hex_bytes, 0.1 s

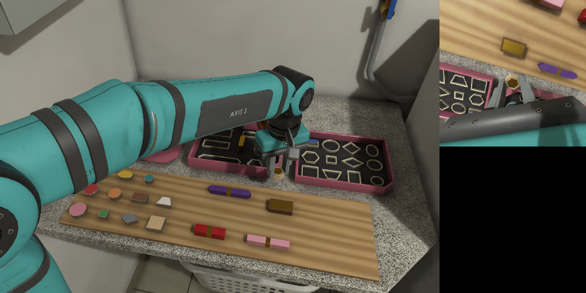R 126 601 568, 1 100 -1, -95 0 -31, 28. Camera 678, -2 68 74, 100 2 0

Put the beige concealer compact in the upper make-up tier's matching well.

71482E80C800800800CF6
